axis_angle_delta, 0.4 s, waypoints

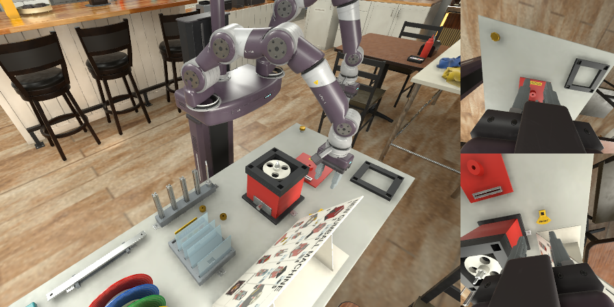R 518 -48 180, -2 -1 -100, 100 -1 -2, 48. L 354 313 235, 0 0 -100, 100 4 0, 30. Base. Camera 722 -656 772, -57 51 -64, 68 73 -2

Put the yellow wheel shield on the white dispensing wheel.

right position: 2.0 0.8 -13.5; rotation: 0.37 -0.93 -0.05 0.9
left position: 0.0 0.0 0.0; rotation: -0.46 0.88 0.07 0.1
base: 0.0 0.0 0.0
